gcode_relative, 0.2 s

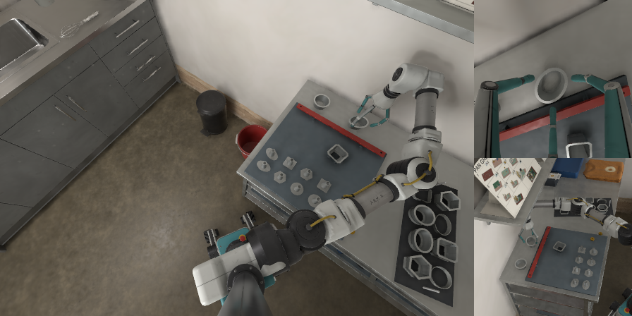R 367 -789 54, -1 0 -100, -92 39 0, 90, tips 0 -52 199, 44 26 199, -45 26 199. Base. Camera 115 -35 913, 33 -13 -93, -38 -92 -1

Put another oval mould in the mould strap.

G91 G1 X0.4 Y0.4 Z-15.6 A-0.1 B-0.1 C0.2 S90.2
